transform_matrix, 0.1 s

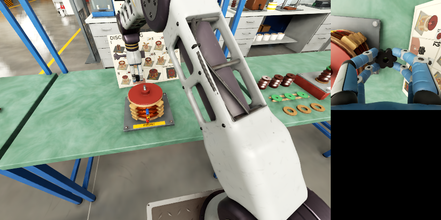R 947 216 971, 0 0 -100, 100 9 0, 27, tips 19 -23 146, 18 20 145, -18 22 146, -18 -20 145. Base. Camera 294 176 1374, 68 -12 -72, -17 -99 0
matrix: -0.092 0.996 -0.002 0.947 0.996 0.092 -0.002 0.216 -0.001 -0.002 -1.000 0.971; gripper: 0.027; thumb: 0.019 -0.023 0.146; index: 0.018 0.020 0.145; middle: -0.018 0.022 0.146; ring: -0.018 -0.020 0.145
base: 0.000 0.000 0.000

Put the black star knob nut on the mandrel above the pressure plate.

matrix: -0.504 0.864 -0.010 0.936 0.864 0.504 -0.003 0.214 0.003 -0.010 -1.000 0.991; gripper: 0.012; thumb: 0.019 -0.012 0.142; index: 0.018 0.007 0.141; middle: -0.018 0.008 0.141; ring: -0.018 -0.008 0.141
